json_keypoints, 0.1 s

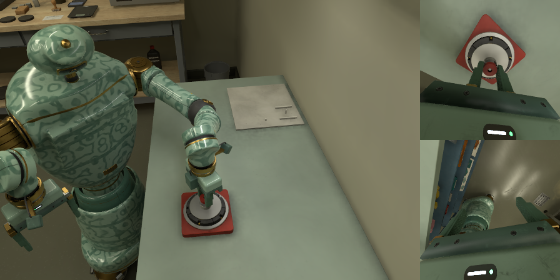R 434 -269 130, 0 0 -100, 0 -100 0, 110. L 619 64 81, 0 0 -100, 96 -28 0, 29. Base. Camera 992 -273 748, -53 52 -67, 73 68 -4
{"right": {"points": [433.6, -269.3, 250.4, 433.4, -204.4, 130.3, 433.6, -334.4, 130.5]}, "left": {"points": [618.5, 64.5, 200.8, 642.2, 57.5, 80.8, 595.5, 71.1, 80.7]}, "base": [0.0, 0.0, 0.000]}

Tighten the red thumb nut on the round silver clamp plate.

{"right": {"points": [433.7, -269.2, 250.3, 433.5, -204.3, 130.2, 433.7, -334.3, 130.4]}, "left": {"points": [618.5, 65.4, 201.1, 649.9, 55.4, 81.4, 588.8, 73.3, 80.8]}, "base": [-0.1, 0.0, 0.000]}
